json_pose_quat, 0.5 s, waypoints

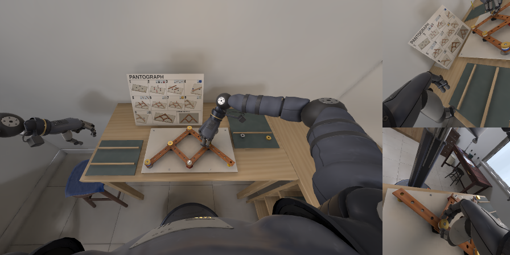R 445 -151 70, 0 0 -100, -67 74 -1, 18, tips 14 32 123, 24 65 125, 6 64 124, -10 40 63, -21 39 56. L 502 412 151, 0 0 -100, -74 68 0, 41, tips 15 -19 124, 24 -75 125, 6 -75 125, -10 -40 65, -21 -39 59. Base. Head -9 53. Camera 125 -11 640, 60 -9 -80, -15 -99 0
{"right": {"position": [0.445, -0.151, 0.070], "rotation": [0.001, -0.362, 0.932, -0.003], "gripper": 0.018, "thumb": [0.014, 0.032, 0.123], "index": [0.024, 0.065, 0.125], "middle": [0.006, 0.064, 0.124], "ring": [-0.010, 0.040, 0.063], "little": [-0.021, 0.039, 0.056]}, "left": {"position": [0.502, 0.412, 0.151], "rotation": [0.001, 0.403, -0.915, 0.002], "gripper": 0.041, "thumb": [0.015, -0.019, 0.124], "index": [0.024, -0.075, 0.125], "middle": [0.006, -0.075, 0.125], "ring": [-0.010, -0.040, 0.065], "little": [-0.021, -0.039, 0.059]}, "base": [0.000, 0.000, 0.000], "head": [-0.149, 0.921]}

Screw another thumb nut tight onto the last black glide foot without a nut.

{"right": {"position": [0.442, -0.152, 0.070], "rotation": [0.000, 0.090, 0.996, -0.004], "gripper": 0.003, "thumb": [0.019, 0.055, 0.115], "index": [0.022, 0.054, 0.121], "middle": [0.006, 0.054, 0.120], "ring": [-0.010, 0.041, 0.057], "little": [-0.021, 0.040, 0.053]}, "left": {"position": [0.502, 0.413, 0.151]}}
